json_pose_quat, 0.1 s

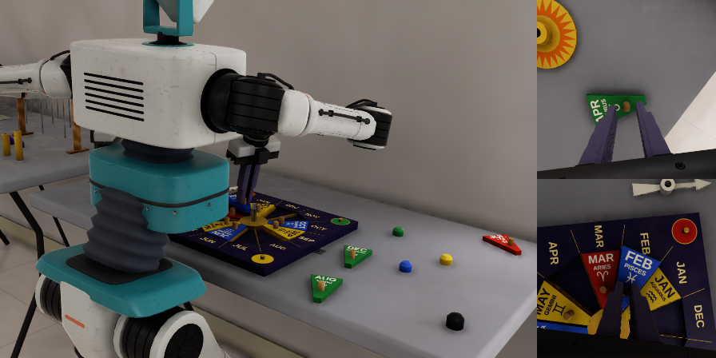R 389 63 64, 8 26 -96, 97 -26 1, 11. L 233 409 52, 0 0 -100, -77 -64 0, 30. Base. Camera -773 -906 573, 76 58 -29, 62 -79 4
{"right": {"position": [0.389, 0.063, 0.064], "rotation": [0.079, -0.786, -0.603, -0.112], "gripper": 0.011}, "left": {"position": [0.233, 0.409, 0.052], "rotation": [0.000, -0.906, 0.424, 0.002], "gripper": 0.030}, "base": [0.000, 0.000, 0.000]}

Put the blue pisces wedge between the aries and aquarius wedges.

{"right": {"position": [0.389, 0.062, 0.059], "rotation": [0.078, -0.787, -0.602, -0.112], "gripper": 0.000}, "left": {"position": [0.233, 0.409, 0.048], "rotation": [0.000, -0.906, 0.423, 0.003]}}
